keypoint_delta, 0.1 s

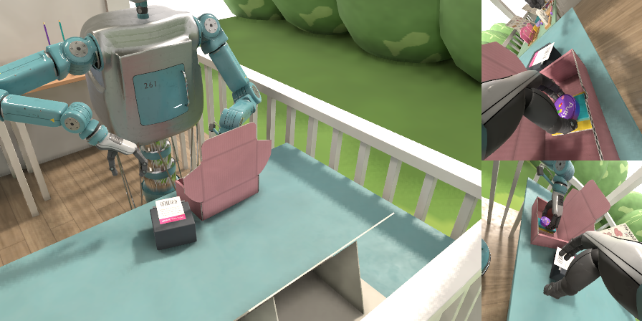R -354 691 1006, 0 100 0, 100 0 5, 66, tips 15 6 125, 21 87 126, 4 88 126. L -107 820 1122, 1 100 0, 52 -1 85, 51, tips 15 -14 124, 20 -80 125, 4 -80 125. Base. Camera 1628, -1 55 84, 100 2 0

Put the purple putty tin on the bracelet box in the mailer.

R500500500496500500505500501t500499500i500500500m500500500 L509501510492500488507500513t501481497i500511498m500506499 B503488500
